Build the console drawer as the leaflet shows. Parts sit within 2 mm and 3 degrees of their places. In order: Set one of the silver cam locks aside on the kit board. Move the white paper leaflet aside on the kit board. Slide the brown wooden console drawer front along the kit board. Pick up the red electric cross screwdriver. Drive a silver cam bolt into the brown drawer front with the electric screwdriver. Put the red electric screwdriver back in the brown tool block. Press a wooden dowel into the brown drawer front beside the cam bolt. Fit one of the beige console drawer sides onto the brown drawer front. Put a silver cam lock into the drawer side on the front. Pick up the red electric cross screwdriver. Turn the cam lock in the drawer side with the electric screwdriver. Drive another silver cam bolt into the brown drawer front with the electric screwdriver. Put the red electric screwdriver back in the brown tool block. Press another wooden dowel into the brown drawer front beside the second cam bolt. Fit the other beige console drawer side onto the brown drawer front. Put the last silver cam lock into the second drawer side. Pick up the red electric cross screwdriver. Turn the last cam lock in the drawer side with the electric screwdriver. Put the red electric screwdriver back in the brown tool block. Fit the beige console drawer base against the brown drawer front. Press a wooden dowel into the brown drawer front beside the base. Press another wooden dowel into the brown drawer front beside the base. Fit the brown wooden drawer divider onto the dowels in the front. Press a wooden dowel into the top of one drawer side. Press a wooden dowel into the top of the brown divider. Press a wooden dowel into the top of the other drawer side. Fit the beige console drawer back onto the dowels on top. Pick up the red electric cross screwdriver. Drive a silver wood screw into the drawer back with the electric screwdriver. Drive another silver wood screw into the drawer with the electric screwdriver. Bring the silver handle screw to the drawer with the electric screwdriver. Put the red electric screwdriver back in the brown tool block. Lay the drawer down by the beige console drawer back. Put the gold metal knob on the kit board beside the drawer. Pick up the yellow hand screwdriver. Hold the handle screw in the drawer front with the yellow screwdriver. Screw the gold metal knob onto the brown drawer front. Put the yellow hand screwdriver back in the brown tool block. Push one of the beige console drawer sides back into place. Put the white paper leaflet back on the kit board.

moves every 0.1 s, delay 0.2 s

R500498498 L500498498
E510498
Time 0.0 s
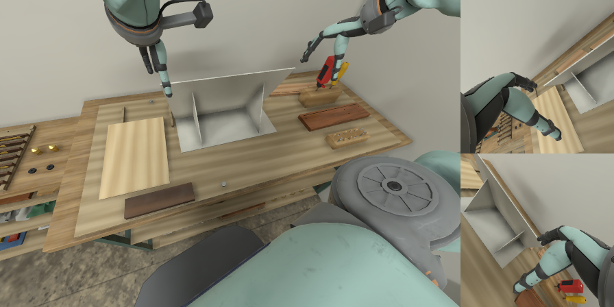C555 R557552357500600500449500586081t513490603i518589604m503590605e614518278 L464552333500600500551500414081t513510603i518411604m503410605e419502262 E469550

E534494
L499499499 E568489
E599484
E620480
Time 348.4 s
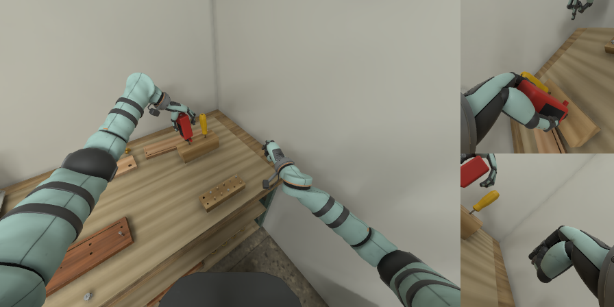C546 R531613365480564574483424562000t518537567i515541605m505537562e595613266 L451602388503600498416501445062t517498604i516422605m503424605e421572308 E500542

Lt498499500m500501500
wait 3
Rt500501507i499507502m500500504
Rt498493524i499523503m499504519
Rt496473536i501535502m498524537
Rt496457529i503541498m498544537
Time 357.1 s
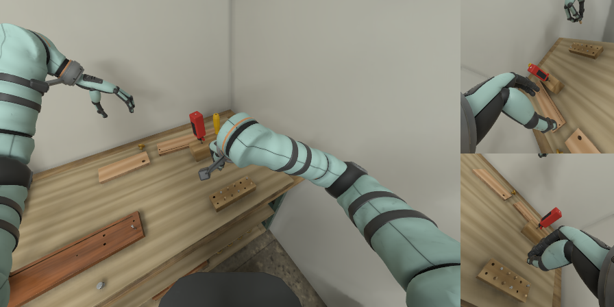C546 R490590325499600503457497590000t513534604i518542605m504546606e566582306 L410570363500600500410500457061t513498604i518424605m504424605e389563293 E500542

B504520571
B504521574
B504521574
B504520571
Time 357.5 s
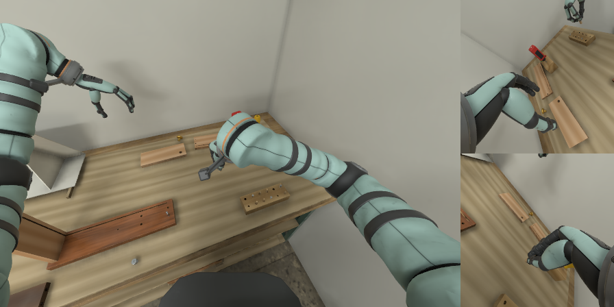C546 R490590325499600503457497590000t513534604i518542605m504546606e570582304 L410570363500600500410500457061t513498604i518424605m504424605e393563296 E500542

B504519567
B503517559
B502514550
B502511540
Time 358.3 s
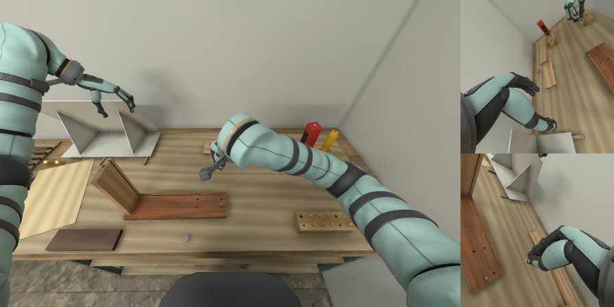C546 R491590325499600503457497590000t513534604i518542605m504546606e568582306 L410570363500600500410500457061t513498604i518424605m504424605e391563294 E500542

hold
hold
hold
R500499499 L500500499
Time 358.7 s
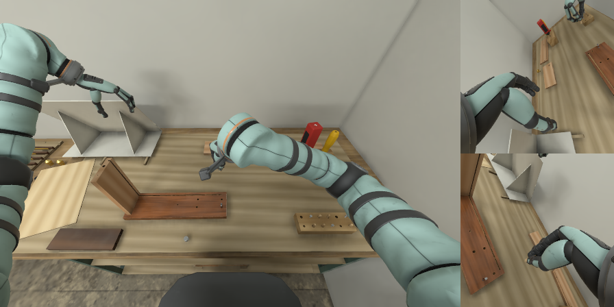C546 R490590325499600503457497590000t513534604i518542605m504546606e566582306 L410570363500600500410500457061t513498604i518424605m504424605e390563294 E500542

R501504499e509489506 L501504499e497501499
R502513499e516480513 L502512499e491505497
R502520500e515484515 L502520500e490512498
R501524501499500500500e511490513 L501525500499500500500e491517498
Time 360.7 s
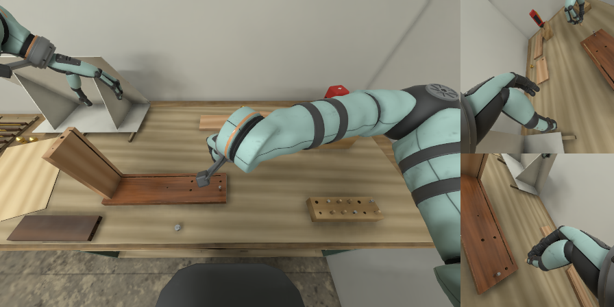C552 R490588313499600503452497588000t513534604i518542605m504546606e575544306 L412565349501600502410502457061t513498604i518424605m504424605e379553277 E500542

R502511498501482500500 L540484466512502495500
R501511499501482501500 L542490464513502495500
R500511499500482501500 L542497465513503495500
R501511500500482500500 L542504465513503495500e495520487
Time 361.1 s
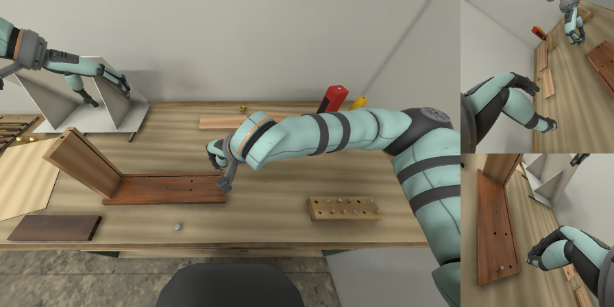C552 R490593313498600504428496569000t513534604i518542605m504546606e582556304 L430557335506597522409515461061t513498604i518424605m504424605e371554266 E500542

R501515500500484500500 L540516467512502495500
R501519499500489500500 L536528471510502496500
R501515499500494500500 L529537476508502496500
L522544481507502497500e507548486
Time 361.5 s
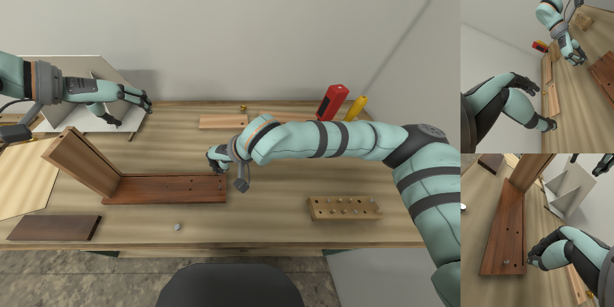C552 R490600313497600503414496551000t513534604i518542605m504546606e585563301 L447563322513591539409527468061t513498604i518424605m504424605e369564259 E500542

L517548485505502498500e511552484
L514550487504501498500
L512550489503500499500
R501499499 L511547491503500500500
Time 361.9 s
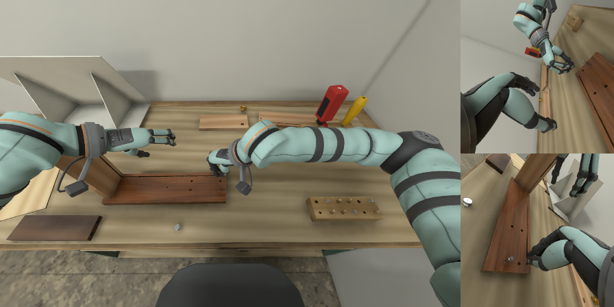C552 R490602313497600503413496549000t513534604i518542605m504546606e586565301 L454582317517587546410532472061t513498604i518424605m504424605e372580254 E500542

L509539493502501500500e516534477
L506528494501501500500e514525481
L504515496501500500500e508514489
L502505498
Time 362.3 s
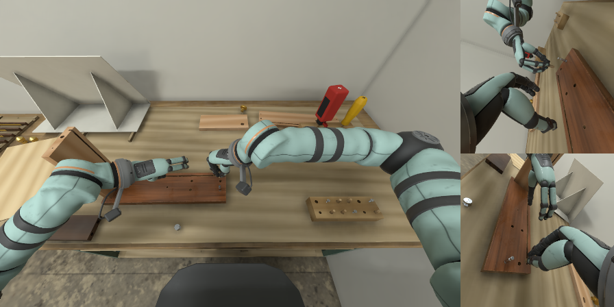C552 R490602313497600503413496549000t513534604i518542605m504546606e586565301 L458601313518585549410535474061t513498604i518424605m504424605e379598243 E500542

hold
hold
R500500499
R500504498
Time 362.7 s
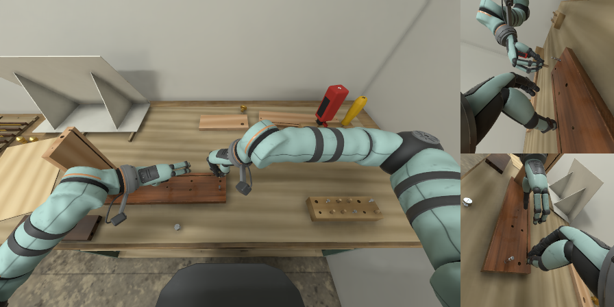C552 R490602313497600503413496549000t513534604i518542605m504546606e586565301 L459604313518585550410535474061t513498604i518424605m504424605e381601240 E500542

R501508498
R501509499
R501507500
R501505499
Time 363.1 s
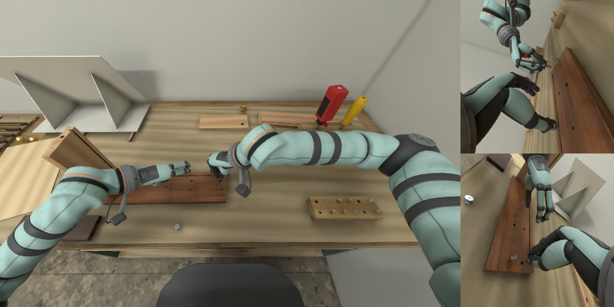C552 R490605313497600503413496549000t513534604i518542605m504546606e586567301 L459604313518585550410535474061t513498604i518424605m504424605e381601240 E500542

R501504499
R500502499
R500501499
R501501499
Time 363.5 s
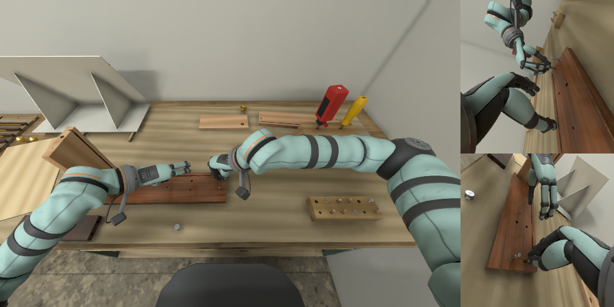C552 R490608313497600503413496549000t513534604i518542605m504546606e586569300 L459604313518585550410535474061t513498604i518424605m504424605e381601240 E500542

R501501499
hold
R501500499
hold
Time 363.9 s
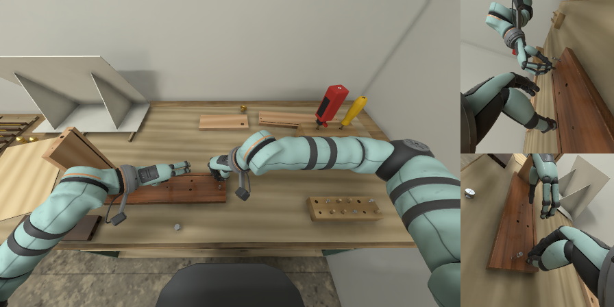C552 R490608313497600503413496549000t513533604i518542605m504546605e586570300 L458604313518585550410535474061t513498604i518424605m504424605e381601240 E500542

R500500499
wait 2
Rt500504499m500497499
Rt500501500m500499500
Rt500499500i500501500m500501500
Rt500499500i500502500m500501500
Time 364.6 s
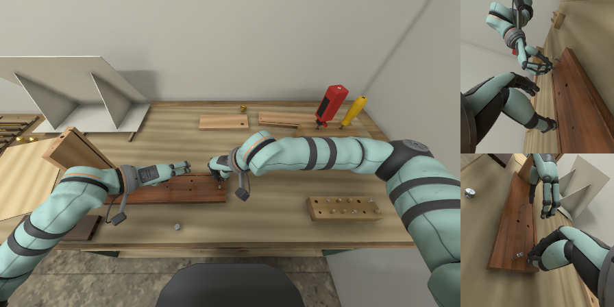C552 R490609313497600503413496549000t513533604i518542605m504546605e586570300 L458604313518585550410535474061t513498604i518424605m504424605e381601240 E500542

Rt500498500i500503500m500502500
Rt500497500i500504500m500503500
Rt500494499i500509500m500506499
Rt500494500i500512500m500506500
Ri500509500m500504500
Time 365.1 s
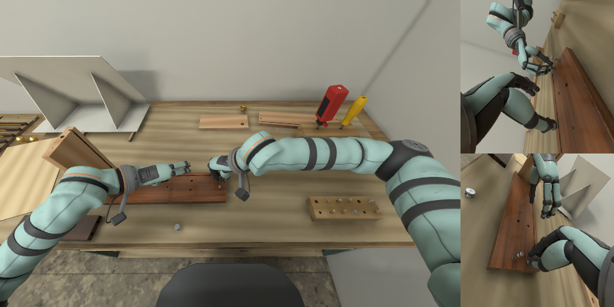C552 R490609313497600503413496549003t513531605i518544605m504549606e586570300 L459604313518585550410535474061t513498604i518424605m504424605e381601240 E500542

Rt499497500i500504500
hold
hold
hold
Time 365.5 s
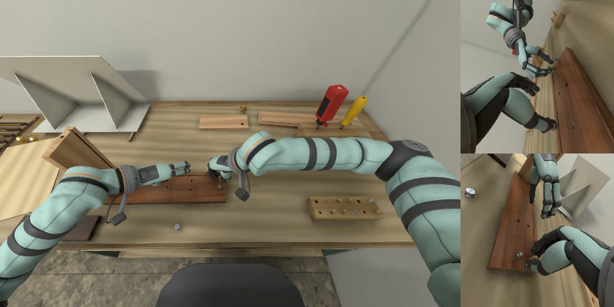C552 R490609313497600503413496549017t513525604i518555605m504554605e586570300 L459604313518585550410535474061t513498604i518424605m504424605e381601240 E500542

hold
R501492499
R500486500
R495489503499500499500
R492495507498500498500
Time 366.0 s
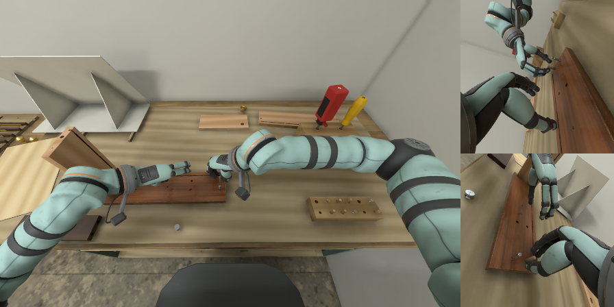C552 R490607313497600503413496549017t513524604i518555605m504554605e586569300 L458604313518585550410535474061t513498604i518424605m504424605e381601240 E500542

R493500506498500498500
R496502502
R499501500
R501501499
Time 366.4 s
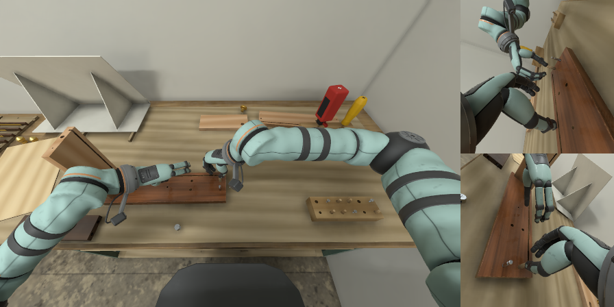C552 R487606315500600500413500549018t512523604i518555605m504554605e582566302 L459604313518585550410535474061t513498604i518424605m504424605e381601240 E500542

Rt501502501
hold
hold
R500504499
R500506499
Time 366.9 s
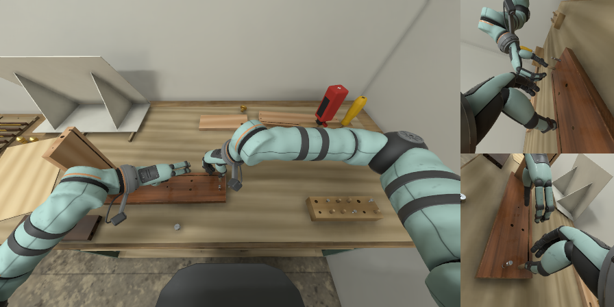C552 R487606316500600500413500549018t512524605i518555605m504554605e581566303 L458604313518585550410535474061t513498604i518424605m504424605e381601240 E500542

R501507499
R501507500t501502499
R501507500
R500508500
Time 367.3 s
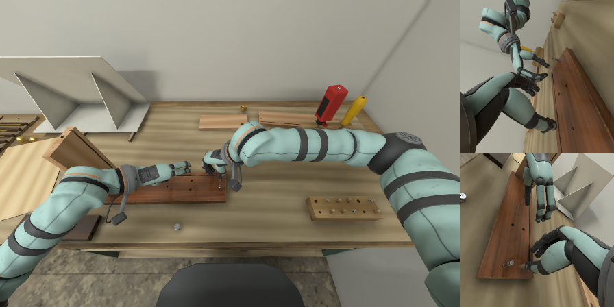C552 R487607316500600500413500549017t512525605i518555605m504554605e581567303 L458604313518585550410535474061t513498604i518424605m504424605e381601240 E500542

R500508500
R500508500
R500509500
hold
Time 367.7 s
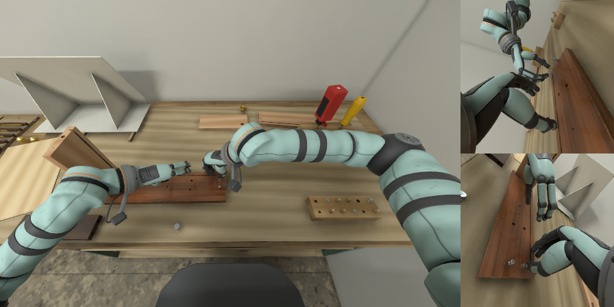C552 R487608316500600500413500549018t512524604i518555605m504554605e581568303 L458604313518585550410535474061t513498604i518424605m504424605e380601241 E500542

R501508500t502502501 L500499500
R501509500
hold
hold
hold
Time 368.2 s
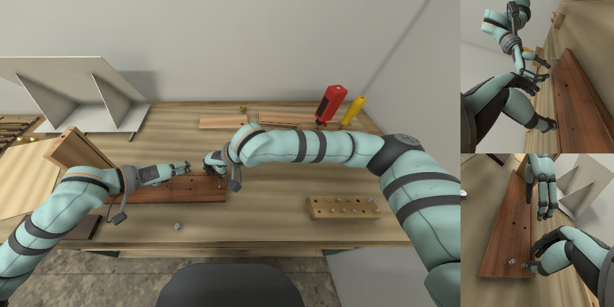C552 R487608316500600500413500549017t512525604i518555605m504554605e581568303 L458604314518585550410535474061t513498604i518424605m504424605e381602241 E500542

R500500500
R500490500
R500480499
R500475497t500499500
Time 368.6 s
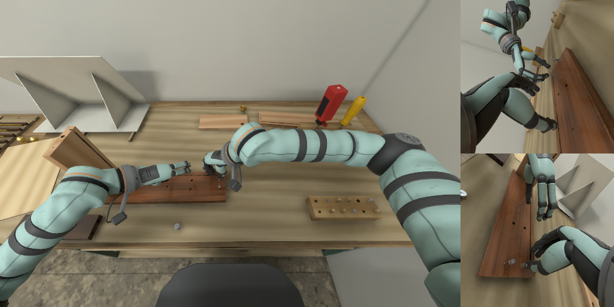C552 R487607316500600500413500549017t513525605i518555605m504554605e581567303 L458604313518585550410535474061t513498604i518424605m504424605e381601240 E500542

R501482497t499499500
hold
hold
hold
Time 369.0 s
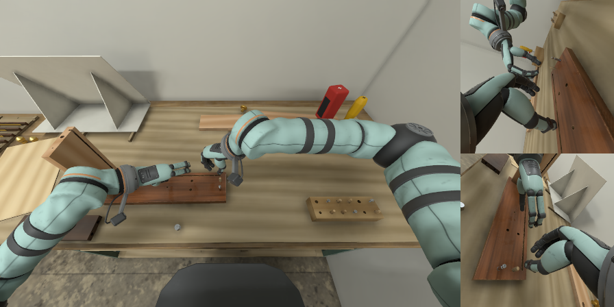C552 R487600315499600500413499549017t513525605i518555605m504554605e582562304 L459604313518585550410535474061t513498604i518424605m504424605e381601240 E500542

hold
hold
R501499499
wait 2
Ri500500501
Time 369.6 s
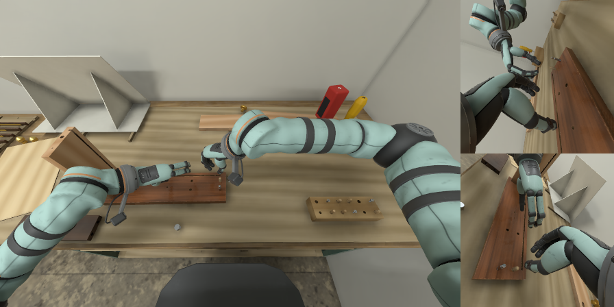C552 R487600315499600500413499549017t513525605i518555605m504554605e582562303 L459604313518585550410535474061t513498604i518424605m504424605e381601240 E500542

Rt499493501i500509501m500504500
Rt499475501i500528499m500519501
Rt498458494i500543492m500534497
Rt500454486i500544485m500545490
Rt500465483i500530485m500537486
Rt501481488m500522489
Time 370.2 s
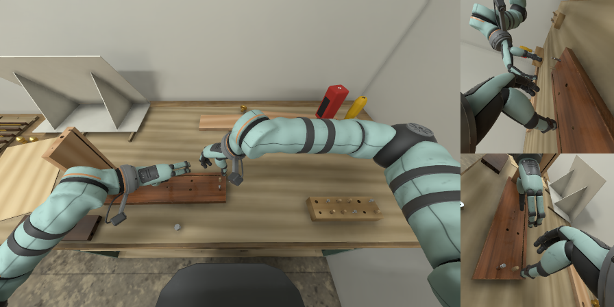C552 R487600315499600500413499549059t512504606i518580605m503571606e582562303 L459604313518585550410535474061t513498604i518424605m504424605e381601240 E500542

Rt501493493m500512492
Rt501498497
R501499501500501500500t500502501i500498502m500497503
R503500513500506500500t500507506i500492507m500490508
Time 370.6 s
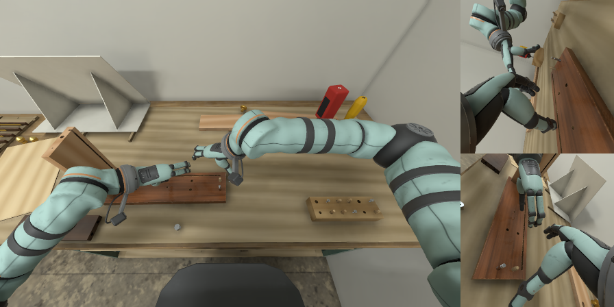C552 R487600315499600500413499549081t513470591i518609590m503608593e582562303 L459604313518585550410535474061t513498604i518424605m504424605e381601240 E500542

R505501527500511500500t500511509i500489509m500488509
R506502537500515500500t500507506i500498501m500500499
R506502541501518500500t500502501i500499500m500501499
R507502543501519500500t500497498i500496503m500497502
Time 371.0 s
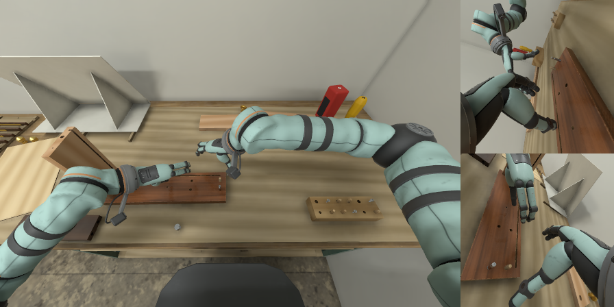C552 R488601324500600500419500559081t513477596i518602597m503600599e581562304 L459604313518585550410535474061t513498604i518424605m504424605e381601240 E500542

R507502544501519500500t500499499i500496503m500496503
R507503543501519500500t500502501i500495503m500495503
R507502543501519500500t500504502m500498501
R507502544501519500500t500504502i500499500m500501500
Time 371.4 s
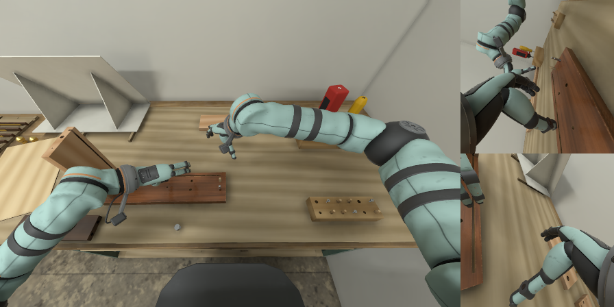C552 R491602341500600500436500577081t513477596i518600598m503600599e578561304 L459604313518585550410535474061t513498604i518424605m504424605e381601240 E500542

R506502544501519500500t500502501i500497502m500499501
R506502544501519500500t500499499i500500501
R506502543501519500500t500499500i500501499m500499500
R507502542501519500500t502500501i500501500
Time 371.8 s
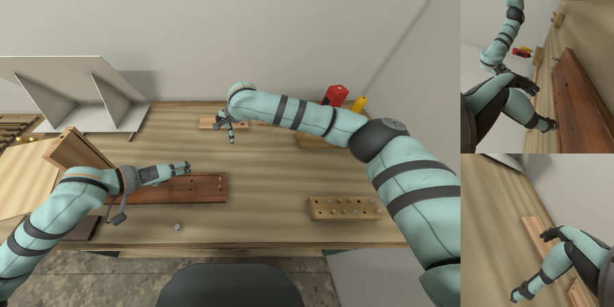C552 R493604361500600499461501592081t513481598i518597599m503599600e570561306 L459604313518585550410535474061t513498604i518424605m504424605e381601240 E500542

R506501540502518500500t502501501
R505501533502514500500t500501500
R504500523501510500500i500499500
R503499511501506500500t498500500
